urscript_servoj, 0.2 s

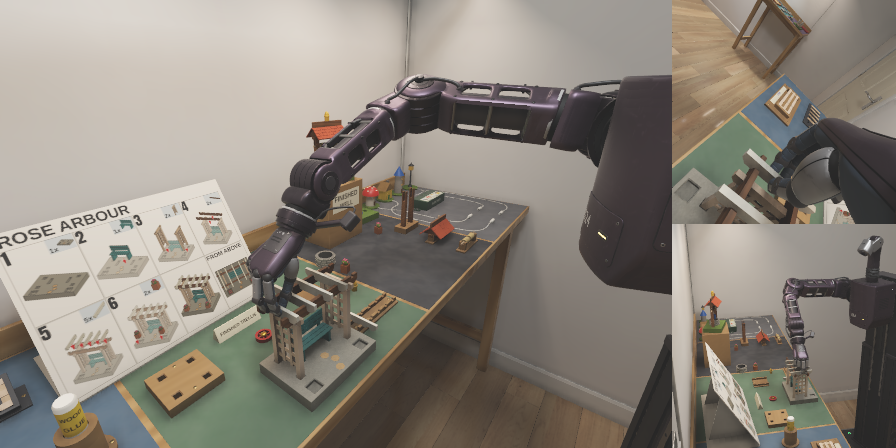R joints 99 13 -117 83 105 -27 -7, 527 102 160, 4 2 -100, 33 94 3, 1, tips 13 33 104, 20 46 105, 5 47 105, -8 34 48, -17 32 45. Torso joints 742. Base. Camera 285 479 471, 33 -86 -38, -94 -35 -3
servoj([1.7226, 0.2216, -2.0495, 1.4561, 1.8406, -0.4751, -0.1262])
rq_move(251)
set_thumb([0.013, 0.033, 0.104])
set_index([0.020, 0.046, 0.105])
set_middle([0.005, 0.047, 0.105])
set_ring([-0.008, 0.034, 0.048])
set_little([-0.017, 0.032, 0.045])
set_torso([0.742])
set_base([0.000, 0.000, 0.0000])

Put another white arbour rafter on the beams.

rq_move(255)
set_thumb([0.013, 0.037, 0.103])
set_index([0.020, 0.044, 0.104])
set_middle([0.005, 0.045, 0.104])
set_ring([-0.008, 0.034, 0.049])
